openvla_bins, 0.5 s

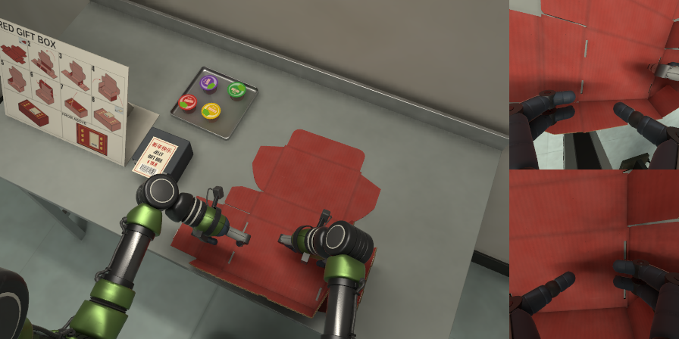R 131 208 1130, 6 39 92, 92 34 -20, 48, tips 0 -33 130, 12 32 131, -12 32 130. L -60 170 1095, 35 49 80, 88 14 -46, 48, tips 0 34 130, 12 -32 130, -12 -32 131. Base. Camera 1147, -2 -45 -89

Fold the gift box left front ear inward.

129 143 156 126 127 128 97 128 128 128 128 128 128 128 128 128 73 171 132 108 159 83 96 128 128 128 128 128 128 128 128 128 128 128 128
